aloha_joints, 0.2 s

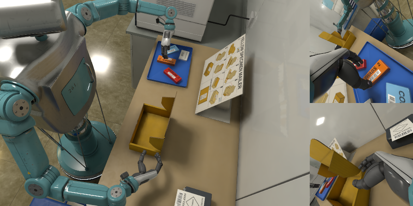R joints 23 31 -12 83 100 -58 22, 512 -166 960, -16 97 -17, 96 12 -24, 40, tips 15 19 124, 21 74 126, 4 74 125. L joints 39 70 -35 69 114 -82 -109, 434 485 933, 22 0 -97, 2 100 0, 62, tips 15 -8 124, 21 -85 125, 4 -85 125. Torso joints 346. Base. Camera 546 -470 1843, -8 54 -84, 96 26 7
[0.679, 1.228, -0.605, 1.209, 1.983, -1.426, -1.910, 0.64, 0.015, -0.008, 0.124, 0.021, -0.085, 0.125, 0.004, -0.085, 0.125, 0.401, 0.538, -0.216, 1.453, 1.748, -1.016, 0.390, 0.41, 0.015, 0.019, 0.124, 0.021, 0.074, 0.126, 0.004, 0.074, 0.125, 0.346, 0.000, 0.000, 0.000]

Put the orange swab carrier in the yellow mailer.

[0.652, 1.195, -0.665, 1.164, 1.998, -1.345, -1.965, 0.64, 0.015, -0.008, 0.124, 0.021, -0.085, 0.125, 0.004, -0.085, 0.125, 0.402, 0.538, -0.217, 1.452, 1.747, -1.017, 0.390, 0.41, 0.015, 0.019, 0.125, 0.021, 0.074, 0.126, 0.004, 0.075, 0.125, 0.346, 0.000, 0.000, 0.000]
